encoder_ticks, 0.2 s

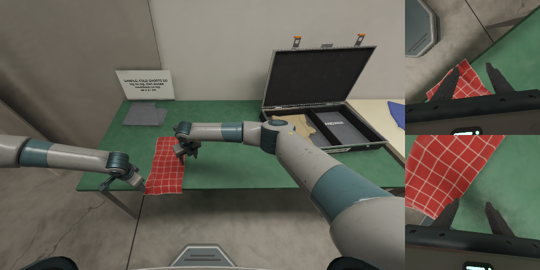R joints 66 5 -96 80 -120 77 51, 590 76 85, 12 1 -99, 49 -87 5, 68. L joints 78 54 -124 121 49 -61 53, 446 321 74, 11 7 -99, 50 86 11, 69. Torso joints 886. Base. Head 0 49. Camera 135 2 808, 66 0 -75, 0 -100 0
2797,2105,958,2961,685,2920,2627,68,2934,2661,633,3427,2601,1354,2654,69,886,0,0,2048,2048,2602

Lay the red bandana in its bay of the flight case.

2804,2110,914,3050,630,2915,2595,68,2917,2654,624,3465,2497,1319,2605,69,886,0,0,2048,2048,2601
